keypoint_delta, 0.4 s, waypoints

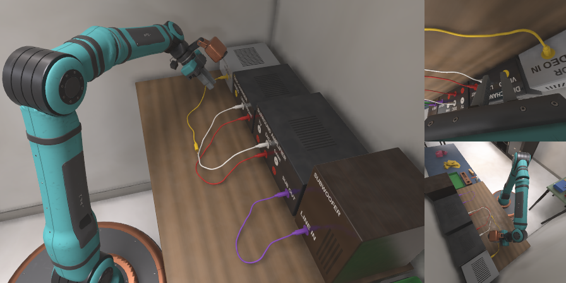R -6 706 971, 65 75 -16, 25 -1 97, 21. Camera 1580, 0 72 69, 100 0 0

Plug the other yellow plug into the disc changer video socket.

R499501435438505442474506422
